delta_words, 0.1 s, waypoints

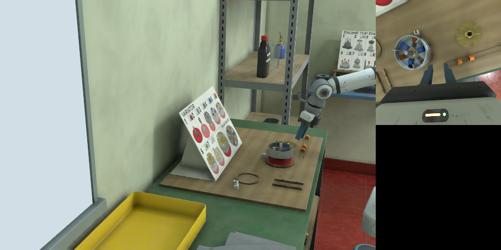R 476 684 1759, -29 95 11, 57 8 82, 27. Base. Camera 799, 0 34 94, 100 0 0

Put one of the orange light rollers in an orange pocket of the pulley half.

R right 31 down 15 away 25 tipaway 5 ccw 6 tipleft 6 B500500500
